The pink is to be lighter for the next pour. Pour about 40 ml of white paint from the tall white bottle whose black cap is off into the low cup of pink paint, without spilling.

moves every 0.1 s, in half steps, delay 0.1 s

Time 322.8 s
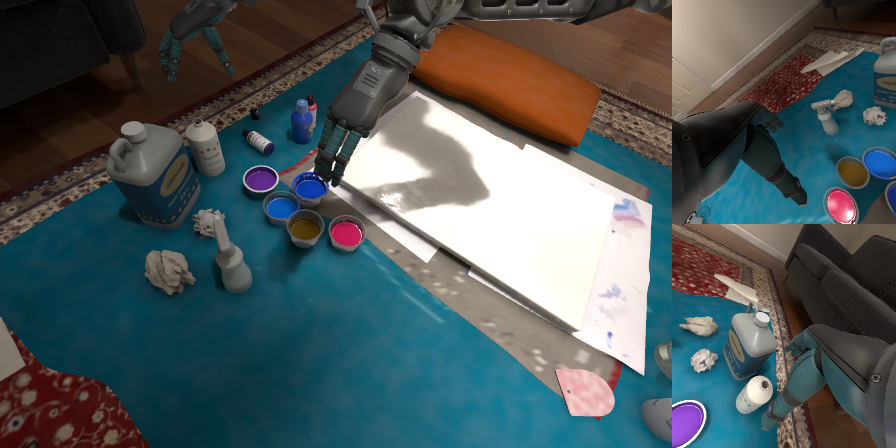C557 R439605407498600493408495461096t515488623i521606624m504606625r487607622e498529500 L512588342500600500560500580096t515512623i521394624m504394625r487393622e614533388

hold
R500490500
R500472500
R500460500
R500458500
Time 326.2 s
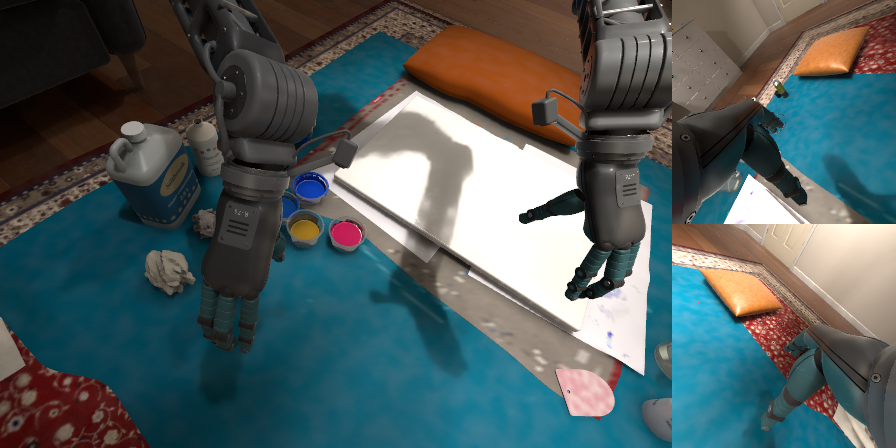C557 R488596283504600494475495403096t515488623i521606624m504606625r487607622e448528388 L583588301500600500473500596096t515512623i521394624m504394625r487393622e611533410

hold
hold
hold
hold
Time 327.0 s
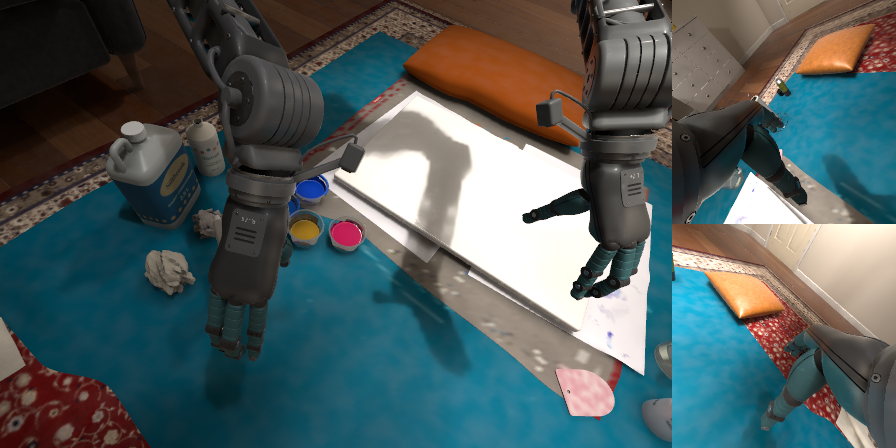C557 R489596282504600494476495403096t515488623i521606624m504606625r487607622e448528386 L584588301500600500472500596096t515512623i521394624m504394625r487393622e610533411

hold
R498500505503496501500
R496500515504490505500
R490500529509480509500
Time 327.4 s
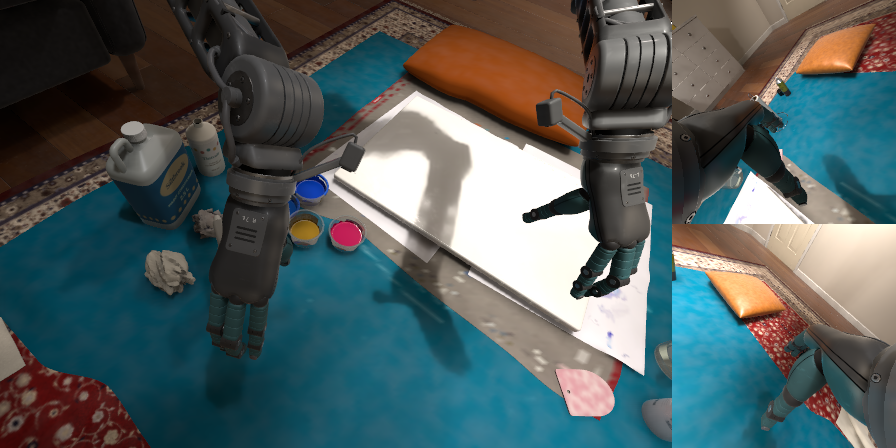C557 R489596283504600495477496403096t515488623i521606624m504606625r487607622e447527386 L584588301500600500472500596096t515512623i521394624m504394625r487393622e610533411

R485502543513472514500
R484502550516468515500
R484502550515468513500
R485504552515468513500
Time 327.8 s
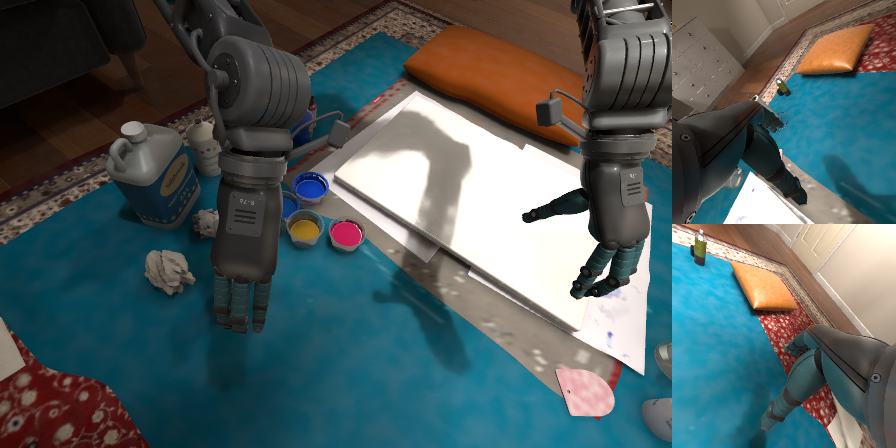C557 R486596291495600503495503400096t515488623i521606624m504606625r487607622e438523386 L584588301500600500472500596096t515512623i521394624m504394625r487393622e610533411

R486504553515466513500
R486504553515466513500
R484504554515468513500
R484506554515468513500
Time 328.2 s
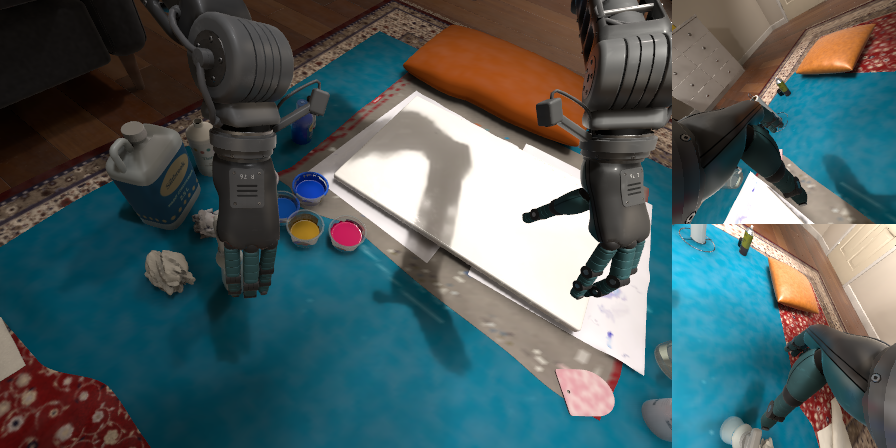C557 R482597303483598511519514403096t515488623i521606624m504606625r487607622e427516386 L584588301500600500472500596096t515512623i521394624m504394625r487393622e610533411

R485508556515466513500
R485506556512466512500e461462483
R486506558512466512500
R484508559512466512500
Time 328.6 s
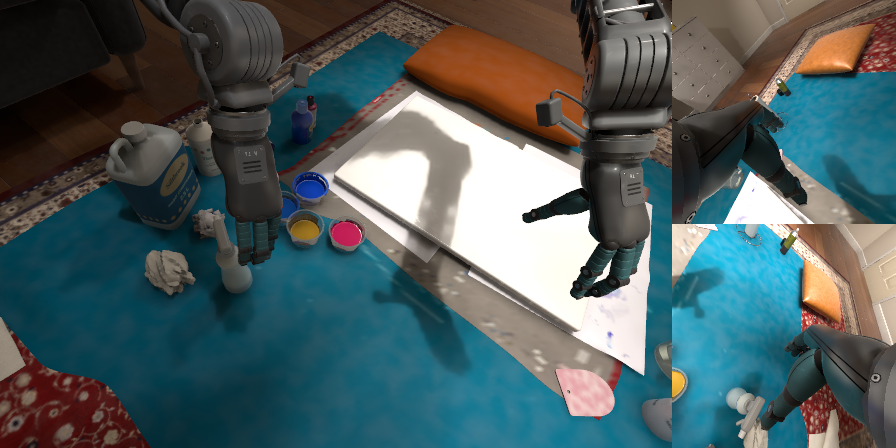C557 R478598315470594515541527413096t515488623i521606624m504606625r487607622e419509383 L584588301500600500472500596096t515512623i521394624m504394625r487393622e610532411

R484508559512466512500
R484508559514466511500
R484508559514466511500
R484508559512466512500
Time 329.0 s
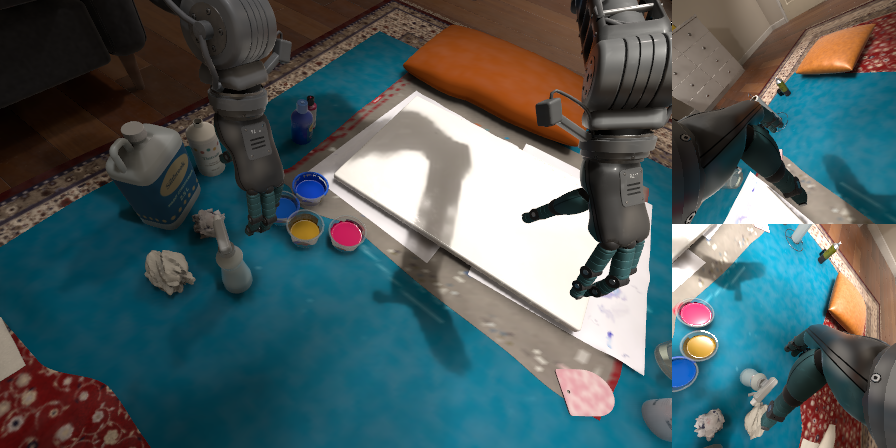C557 R474599328458590514559539429096t515488623i521606624m504606625r487607622e413502381 L584588301500600500472500596096t515512623i521394624m504394625r487393622e610532411

R484510559511466510500
R484510559511466510500
R485510561513466509500
R485510561514466511500
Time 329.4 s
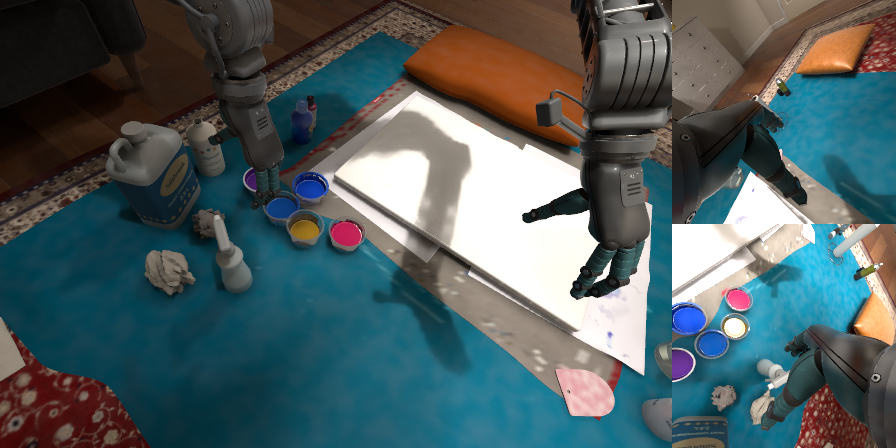C557 R470601341448585510571549450096t515488623i521606624m504606625r487607622e409497378 L584588301500600500472500596096t515512623i521394624m504394625r487393622e610532411

R484510559511466510500
R483510557511466510500
R484512559513466509500
R483512557513466509500
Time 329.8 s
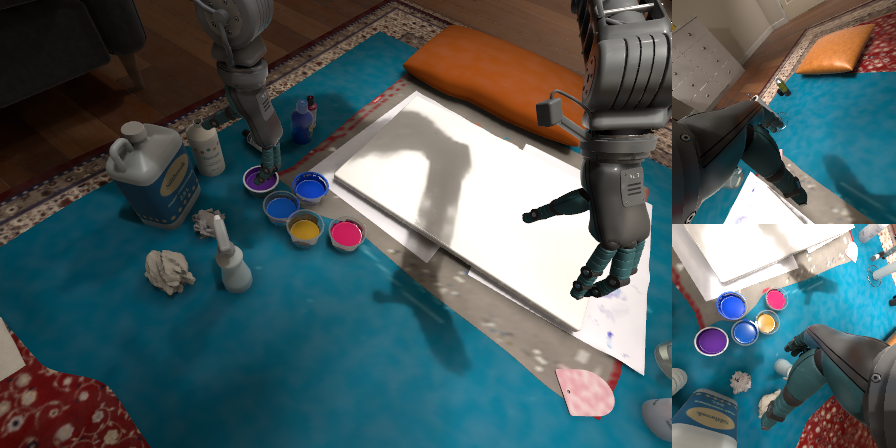C557 R466603353440580503577558474096t515488623i521606624m504606625r487607622e408495377 L584588301500600500472500596096t515512623i521394624m504394625r487393622e610532411

R483510557513466509500
R483510557513466509500
R483512557513464509500
R485512556512464507500
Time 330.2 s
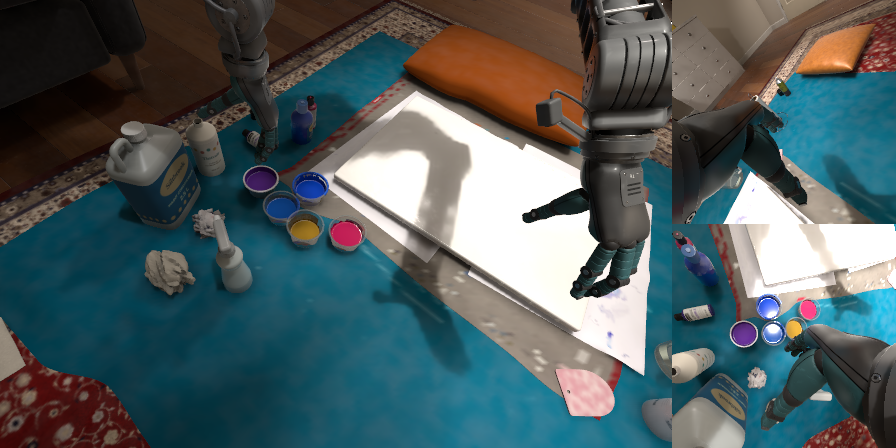C557 R462605365435576494576565500096t515488623i521606624m504606625r487607622e408495377 L584588301500600500472500596096t515512623i521394624m504394625r487393622e610532411

R484512554512466507500
R483512553513466509500
R485512552513466509500
R485512552512466507500
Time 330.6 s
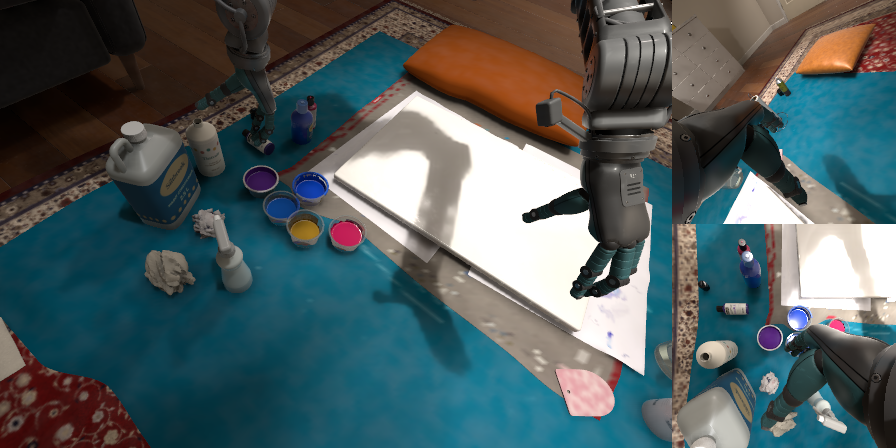C557 R458608377433573484568568526096t515488623i521606624m504606625r487607622e408496378 L584588301500600500472500596096t515512623i521394624m504394625r487393622e610532411

R484512550514466506500
R484512550515466508500
R483512548515466508500
R484512545514466506500
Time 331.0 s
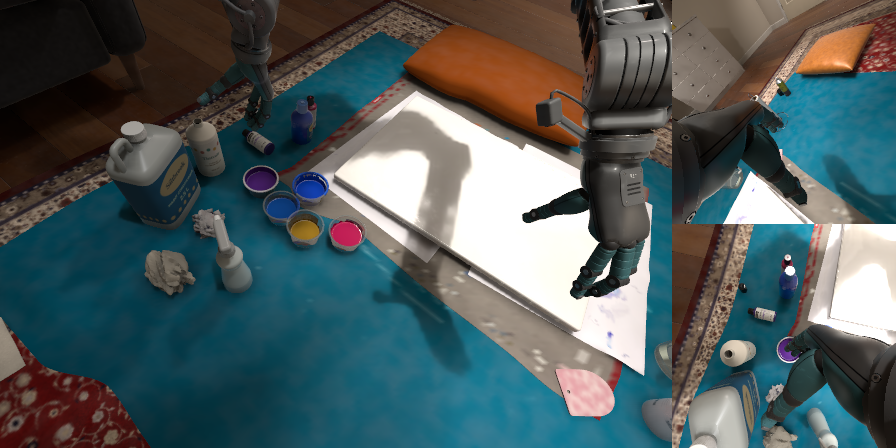C557 R455610387435571474554568549096t515488623i521606624m504606625r487607622e410498380 L584588301500600500472500596096t515512623i521394624m504394625r487393622e610532411

R485512543514466506500
R485512543517466507500
R485512543517468507500
R483512539517468507500
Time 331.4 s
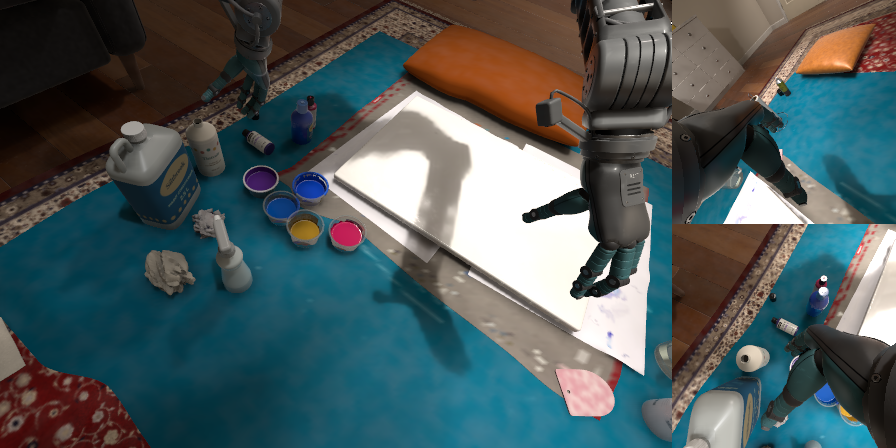C557 R452613397439571465535564569096t515488623i521606624m504606625r487607622e412501382 L584588301500600500472500596096t515512623i521394624m504394625r487393622e610532411

R484512536516466506500
R486512536516466506500
R486512536517468507500
R489512532517468507500
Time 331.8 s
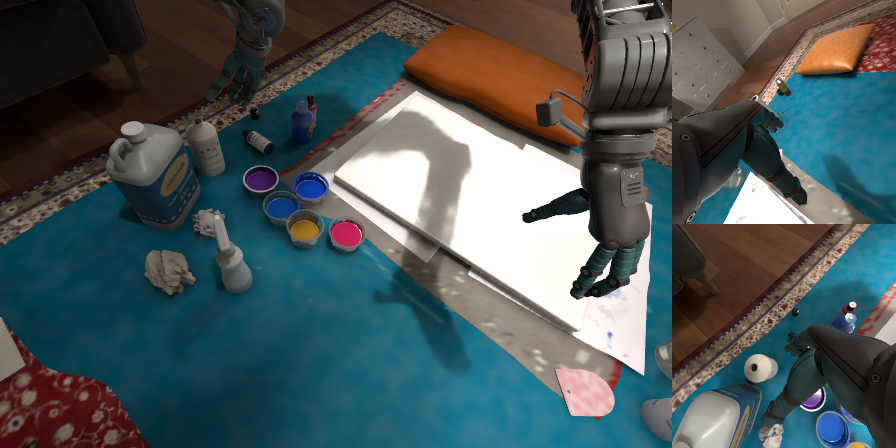C557 R449616405445573459513556582096t515488623i521606624m504606625r487607622e415505383 L584588301500600500472500596096t515512623i521394624m504394625r487393622e610532411

R489512528517470507500
R493508517511480504500
hold
hold
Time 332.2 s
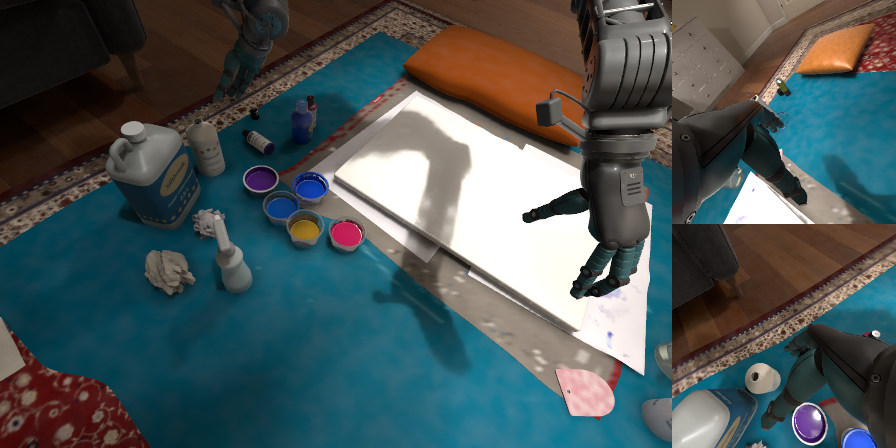C557 R447618410450575457493546588096t515488623i521606624m504606625r487607622e418508384 L584588301500600500472500596096t515512623i521394624m504394625r487393622e610532411

hold
R495504509508488503500
R490510520517474507500
R489512523520468508500
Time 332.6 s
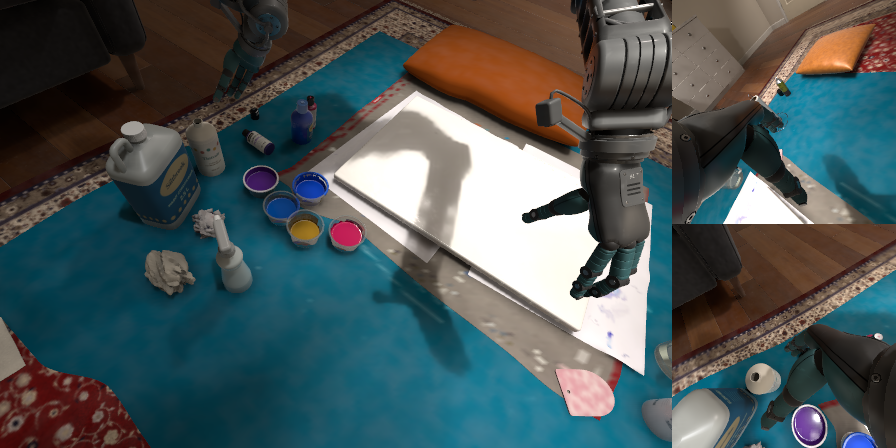C557 R446618411451576457489544589096t515488623i521606624m504606625r487607622e419509384 L584588301500600500472500596096t515512623i521394624m504394625r487393622e610532411

R490512520520468508500
R491512518521468506500
R489512514521468507500
R490512511520470508500
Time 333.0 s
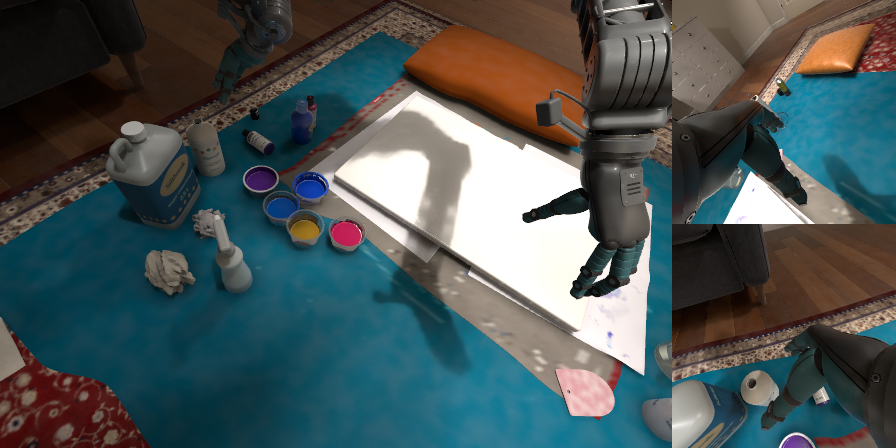C557 R444621415458580457465529589096t515488623i521606624m504606625r487607622e423513385 L584588301500600500472500596096t515512623i521394624m504394625r487393622e610532411

R491512509520470508500
R494512505521470507500
R492510502522472509500
R494510501520476508500
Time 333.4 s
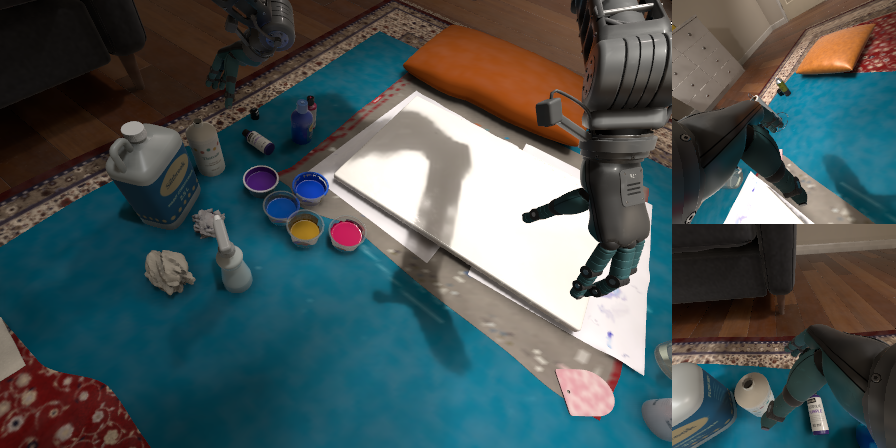C557 R442624417462584461444513582096t515488623i521606624m504606625r487607622e428516385 L584588301500600500472500596096t515512623i521394624m504394625r487393622e610532411

R495508498514480506500
R497504499511488504500
R497502499505494502500
R499502498503496501500
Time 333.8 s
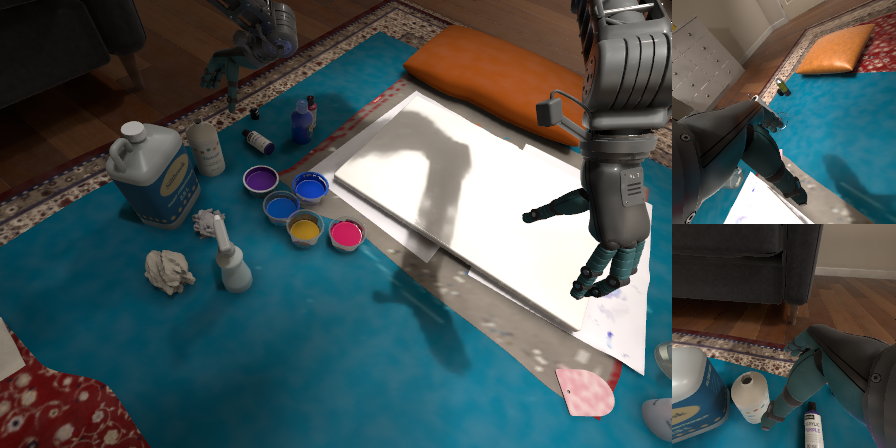C557 R441626417464586465432501573096t515488623i521606624m504606625r487607622e431519384 L584588301500600500472500596096t515512623i521394624m504394625r487393622e610532411

hold
hold
hold
R496510495
R489524487
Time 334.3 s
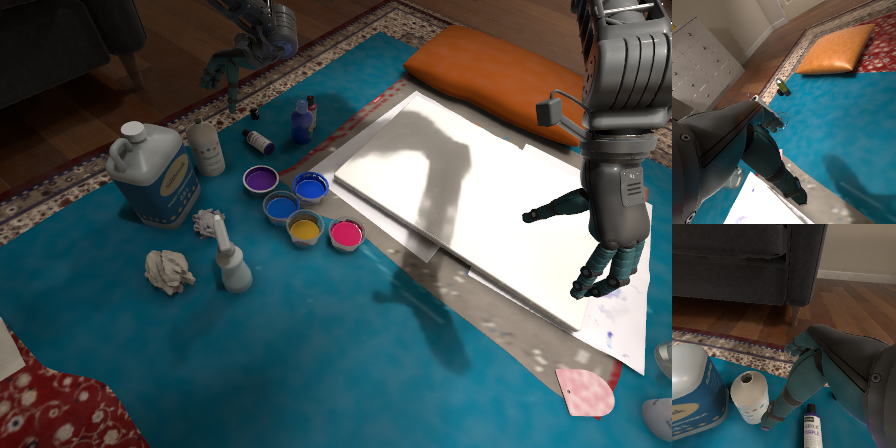C557 R441626417464587466431500572096t515488623i521606624m504606625r487607622e431519384 L584588301500600500472500596096t515512623i521394624m504394625r487393622e610532411

R482542477
R476554474
R474560473
R474562473
